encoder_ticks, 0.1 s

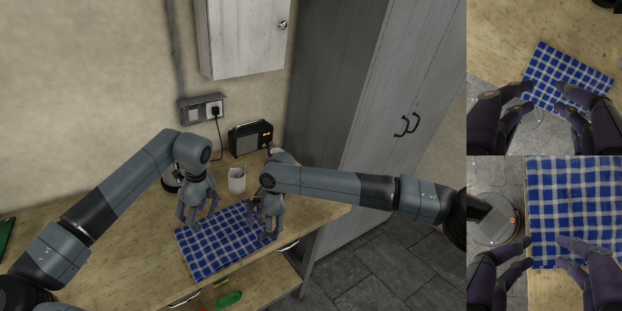R joints 99 -13 -104 69 115 -72 32, 534 306 58, -15 15 -98, 71 71 0, 42, tips 22 -31 176, 22 30 176, -22 30 176, -22 -30 176. L joints 86 102 -77 112 -90 97 -7, 441 493 165, 3 8 -100, 95 -30 1, 38, tips 22 29 176, 22 -28 176, -22 -28 175, -22 28 176. Torso joints 650. Camera 3 223 748, 78 26 -57, 31 -95 -2
3174,1897,867,2829,3354,1227,2410,42,22,-31,176,22,30,176,-22,30,176,-22,-30,176,3031,3210,1172,3328,1019,3156,1964,38,22,29,176,22,-28,176,-22,-28,175,-22,28,176,650

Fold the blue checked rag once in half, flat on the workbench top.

3169,1892,866,2824,3350,1230,2410,42,22,-31,177,22,31,176,-22,31,176,-22,-31,176,3032,3220,1176,3330,1023,3158,1929,38,22,29,175,22,-29,176,-22,-29,175,-22,29,176,650
